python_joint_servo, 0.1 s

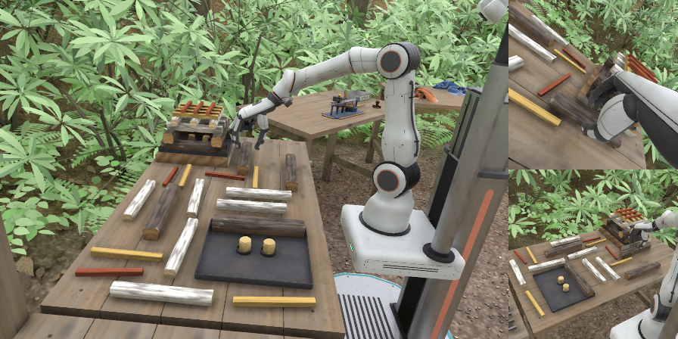R joints 42 6 109 30 52 -87, 556 -273 88, 6 3 -100, 99 8 7, 53, tips 21 30 177, 34 104 178, 9 103 178, -14 57 93, -30 55 84. Torso joints 339. Base. Camera 493 1058 600, 2 -91 -42, -100 -5 6
arm.servo_j([0.730, 0.111, 1.894, 0.532, 0.901, -1.510])
arm.gripper.move(0.053)
arm.move_thumb(0.021, 0.030, 0.177)
arm.move_index(0.034, 0.104, 0.178)
arm.move_middle(0.009, 0.103, 0.178)
arm.move_ring(-0.014, 0.057, 0.093)
arm.move_little(-0.030, 0.055, 0.084)
torso.move(0.339)
base.move(0.000, 0.000, 0.000)

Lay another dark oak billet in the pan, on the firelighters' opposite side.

arm.servo_j([0.739, 0.133, 1.880, 0.533, 0.839, -1.444])
arm.gripper.move(0.052)
